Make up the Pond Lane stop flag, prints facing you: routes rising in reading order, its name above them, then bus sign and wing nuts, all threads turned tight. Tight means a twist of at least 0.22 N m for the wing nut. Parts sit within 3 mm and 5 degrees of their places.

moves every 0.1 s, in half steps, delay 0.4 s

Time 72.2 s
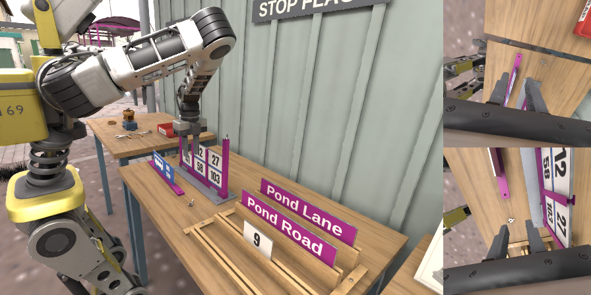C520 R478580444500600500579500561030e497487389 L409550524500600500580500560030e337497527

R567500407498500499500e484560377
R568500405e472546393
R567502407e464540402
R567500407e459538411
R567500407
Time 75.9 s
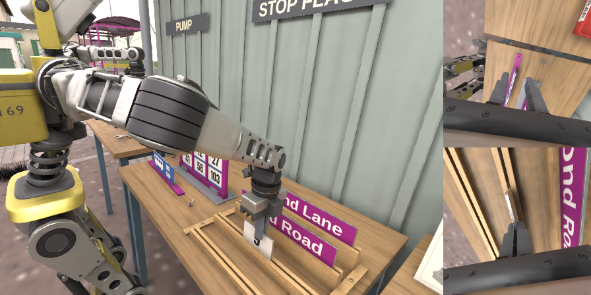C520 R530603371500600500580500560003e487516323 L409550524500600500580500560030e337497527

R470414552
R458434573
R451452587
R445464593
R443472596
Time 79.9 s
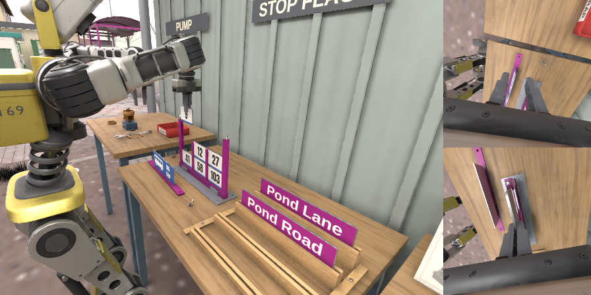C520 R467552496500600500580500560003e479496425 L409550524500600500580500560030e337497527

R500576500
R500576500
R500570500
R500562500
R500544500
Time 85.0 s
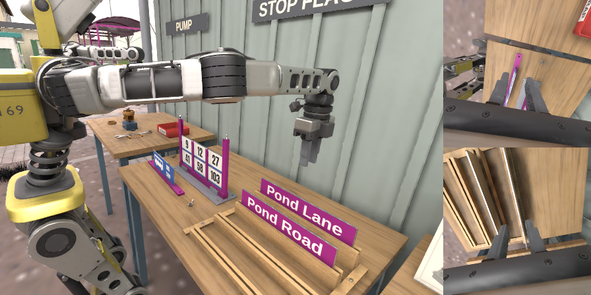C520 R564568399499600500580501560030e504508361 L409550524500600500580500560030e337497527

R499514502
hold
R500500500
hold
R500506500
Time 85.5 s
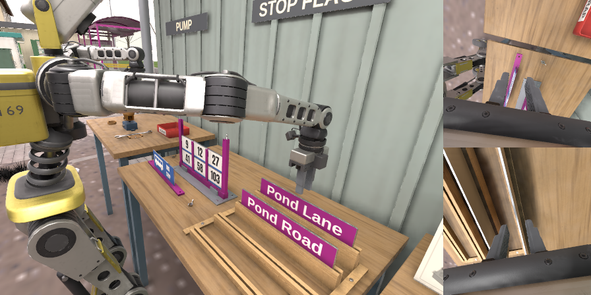C520 R564587399500600500580500560030e504517362 L409550524500600500580500560030e337497527

R500518500
R500532500
R502542501501502498500
R500544500
R500538500
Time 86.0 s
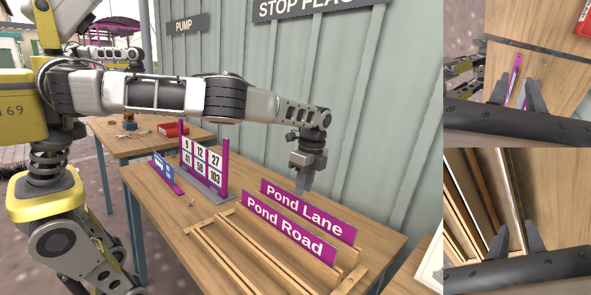C520 R564588400500600500580500560030e504517362 L409550524500600500580500560030e337497527

R500524500
R502510501498500499500
hold
R500500500
R500500500500500500470
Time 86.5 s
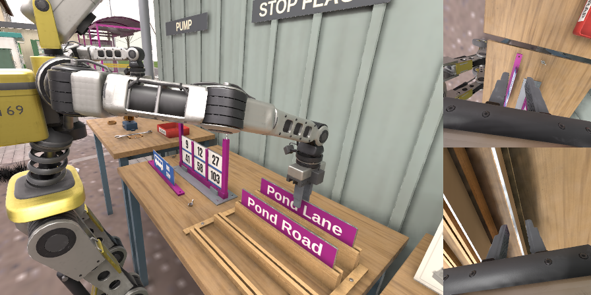C520 R564598399500600500580500560030e504522364 L409550524500600500580500560030e337497527

hold
hold
hold
R500492500
R500478500
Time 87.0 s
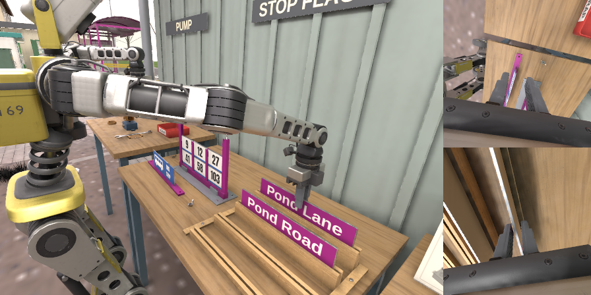C520 R564599400501600500580500560003e504523365 L409550524500600500580500560030e337497527

R500456500
R500434500
R500412500
R500398500
R497390501
R495388504e496448495
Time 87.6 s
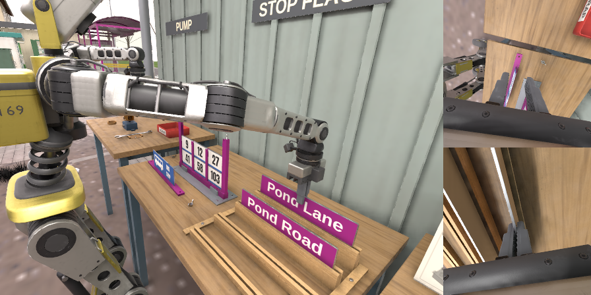C520 R564595400501600500580500560003e504520364 L409550524500600500580500560030e337497527

R484394514
R465406535
R445430551
R430456565
R421474571
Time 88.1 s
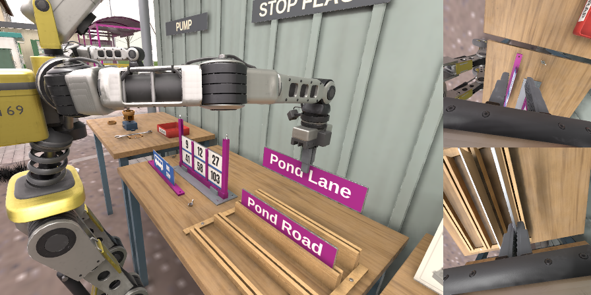C520 R564568400501600500580500560003e503508360 L409550524500600500580500560030e337497527

R418480576
R418482576
R418484576e499480528
R418484576e500480535
R418484576e498480541
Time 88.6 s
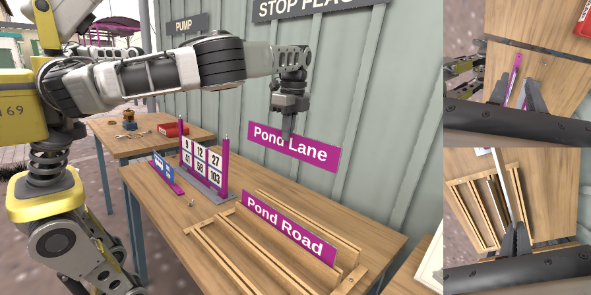C520 R549551414501600499580500560003e502500359 L409550524500600500580500560030e337497527

R419484574e498482546
R419484574e496482552
R418482576e493482557
R418484576e490482562
R418482576502498501500e485482566
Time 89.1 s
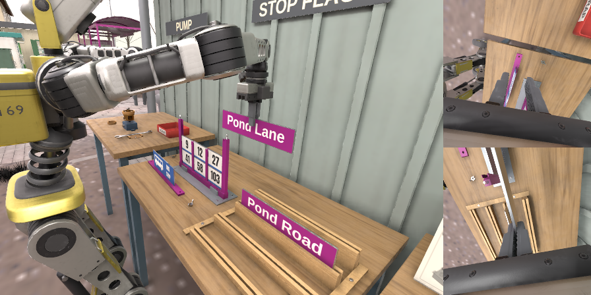C520 R527547434501600499580500560003e502496367 L409550524500600500580500560030e337497527

R419482574e481482568
R421484576e476484572
R421486576e473484575
R431498566
R447516552
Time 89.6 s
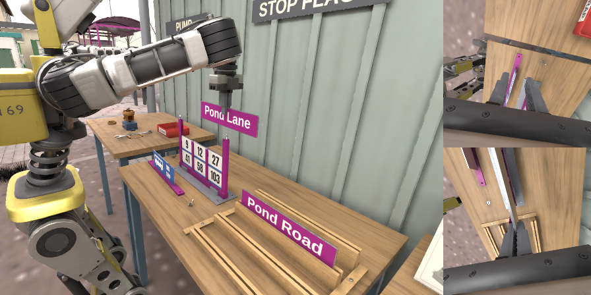C520 R505543455501600500580500560003e500491383 L409550524500600500580500560030e337497527

R465530535
R479532522
R490524513
R497512505
hold
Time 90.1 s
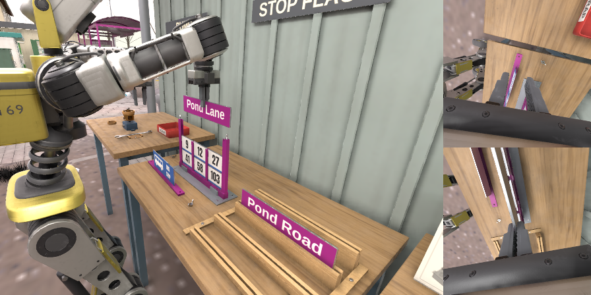C520 R486542473500600500580500560003e493488401 L409550524500600500580500560030e337497527

hold
hold
R500506500
R499514497
R499522497
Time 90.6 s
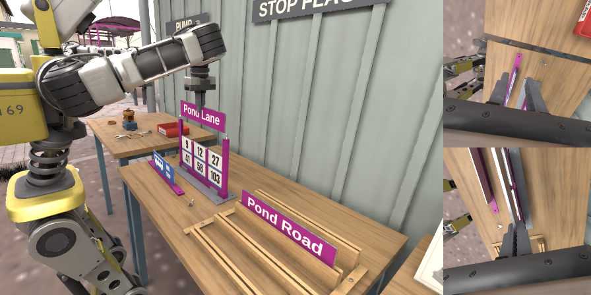C520 R483547476500600500580500560003e493490405 L409550524500600500580500560030e337497527

R500524500
R500524500
R498526499
R500538500
R500550500
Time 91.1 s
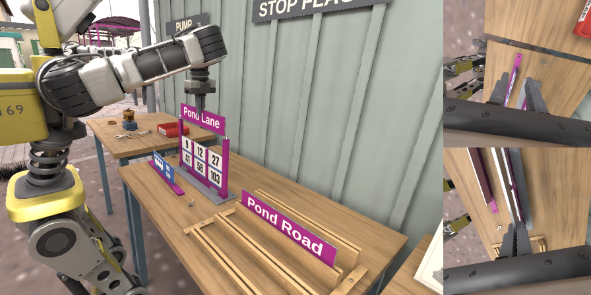C520 R483550476500600500580500560003e493492404 L409550524500600500580500560030e337497527

R500556500
R500554500
R500542500
R500526500
R498510499
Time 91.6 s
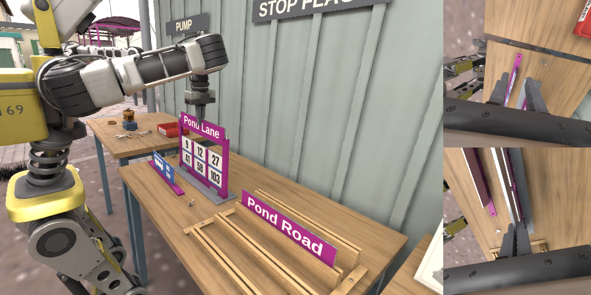C520 R483561476500600500580500560003e494496405 L409550524500600500580500560030e337497527

hold
R500500500
hold
R500500500500500500527 L501502498
L508508491
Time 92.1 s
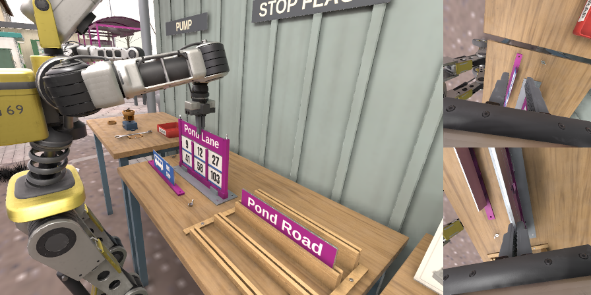C520 R483569476500600500580500560003e495501406 L409550524500600500580500560030e337497527

R500496500 L517516480500502500500
R500482500 L532532463
R498464499500498500500 L544546447500502500500
R484446488500486500500 L550554437500502500500
R465436474499470502500 L555556433e585480508
R443446455499450502500 L556556431498502499500e594484504
